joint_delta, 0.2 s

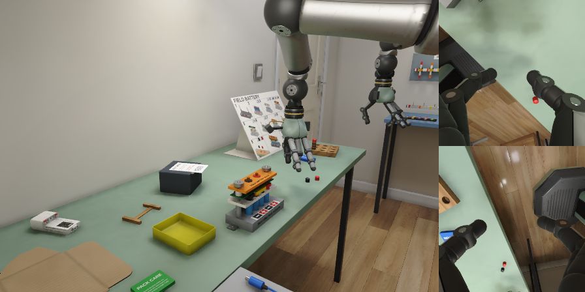R joints 119 59 -125 120 -75 7 -32, 446 -322 177, 0 -1 -100, -100 1 0, 62, tips 0 -41 138, 23 102 129, 0 39 140, -23 101 131. L joints 102 28 -118 101 -66 7 -49, 514 151 106, -2 0 -100, 86 -51 -2, 38, tips 0 29 145, 23 -103 129, 0 -27 146, -23 -103 129. Torso joints 742. Base. Camera -48 949 428, 73 -63 -27, -66 -75 -1

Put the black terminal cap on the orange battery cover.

R502500501500498502500501t500500500i500500500m500501500r500502498 L476425497456518496535501t500500499i500500500m500500500r500501500 T498 B500500500
